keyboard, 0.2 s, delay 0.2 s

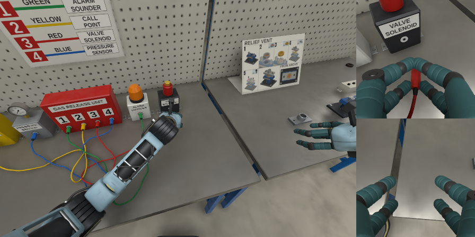R 416 394 286, -23 74 63, 94 0 34, 50, tips 19 -33 131, 19 33 131, -19 34 131, -19 -34 131. L -26 488 441, 8 62 78, 99 6 -15, 0, tips 19 3 130, 19 -7 131, -19 -12 131, -19 12 131. Base. Head 0 48. Camera 1458, 0 74 67, 100 0 0

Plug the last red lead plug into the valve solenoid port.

L> d3 f9 w12 i4 q7 l1
